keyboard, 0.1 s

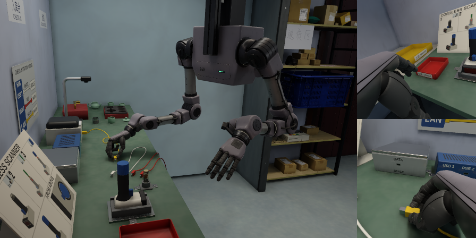R -288 549 1251, 0 84 -55, -98 -12 -18, 8, tips 14 35 124, 21 57 125, 5 58 124, -11 40 62, -27 37 56. L 140 429 881, -45 88 -13, 34 30 89, 96, tips 15 12 123, 26 -105 124, 5 -106 125, -16 -106 122, -40 -102 103. Base. Camera 569, 1 27 96, 100 -3 0

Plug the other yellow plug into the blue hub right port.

R> a1 r12 w3 k1 e1 l2 x8 thumb -2 -7 6 index 1 5 4 middle 0 4 3 ring 0 0 -2
